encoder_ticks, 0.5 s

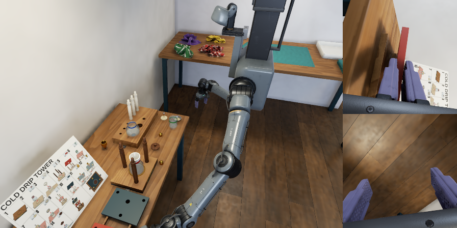R joints -6 -11 38 107 -38 -97 34, 330 -380 611, 0 1 -100, 58 82 0, 94. L joints -8 66 -24 42 30 3 -3, 390 918 770, 76 63 -18, 23 0 97, 12. Torso joints 307. Base. Camera 81 1206 1763, 25 -74 -62, -95 -31 -1
1981,1925,2478,3265,1612,939,2440,94,1959,2799,1770,2526,2384,2086,2010,12,307,0,0,2048

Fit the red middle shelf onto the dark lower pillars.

1980,1925,2475,3265,1612,939,2442,94,1866,2868,1801,2599,2392,2057,2066,0,307,0,0,2048
